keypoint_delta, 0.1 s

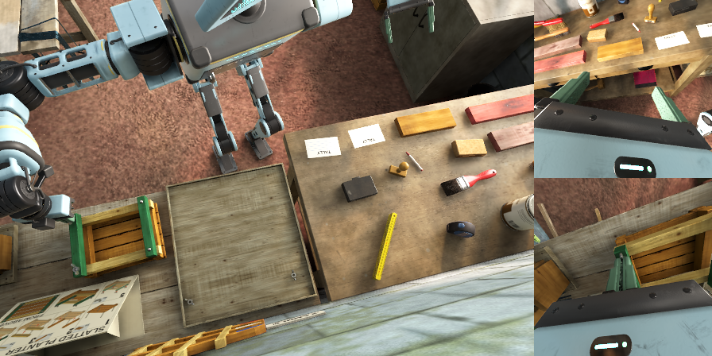R -500 832 172, 0 100 0, 99 0 16, 2. L 484 781 766, 26 58 -78, -92 39 -2, 110. Base. Camera 964, 3 94 33, 100 -3 0

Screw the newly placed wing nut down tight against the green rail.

R501508499502500507494500497 L499499499501501500501501500 B500500500
